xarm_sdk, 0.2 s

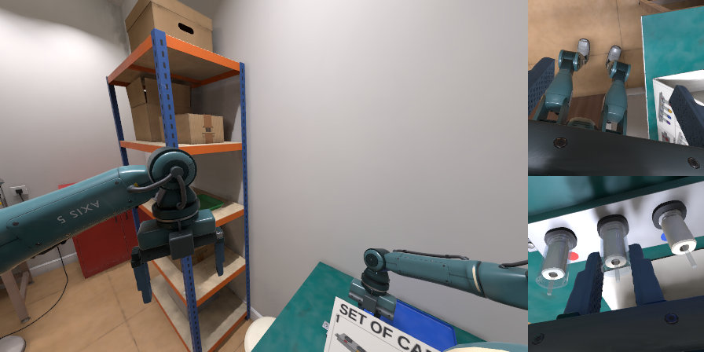R 319 -489 72, -12 28 -95, -93 -37 1, 26. L 414 -43 371, 0 0 -100, 0 -100 0, 110. Base. Camera 111 -43 633, 86 -45 -24, -47 -88 0
right.set_servo_cartesian([318.8, -489.4, 71.9, 179.5, 17.9, -68.2])
right.set_gripper_position(198)
left.set_servo_cartesian([414.2, -43.2, 371.4, 180.0, -0.1, 0.1])
left.set_gripper_position(850)
base.move(0.0, 0.0, 0.0)

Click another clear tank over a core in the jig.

right.set_servo_cartesian([318.8, -489.4, 74.8, 179.7, 17.9, -68.2])
right.set_gripper_position(0)
left.set_servo_cartesian([414.6, -43.3, 371.7, 180.0, 0.0, 0.0])
